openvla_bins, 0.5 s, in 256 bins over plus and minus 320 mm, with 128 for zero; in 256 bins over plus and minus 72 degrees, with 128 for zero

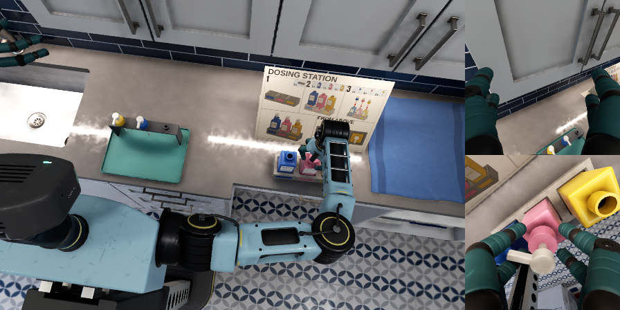R 270 11 1106, -1 32 95, 75 62 -20, 37, tips 19 -26 131, 19 27 131, -19 27 131, -19 -27 131. L -464 -269 724, 59 -65 47, 79 58 -20, 112, tips 19 66 131, 19 -66 131, -19 -66 131, -19 66 131. Base. Camera 1201, 0 -32 -95

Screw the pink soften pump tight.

128 128 128 129 96 31 84 128 128 128 128 128 128 128 128 128 128 128 128 128 128 128 128 128 128 255 128 128 128 128 128 128 128 128 128 128 128 128 128 128 128
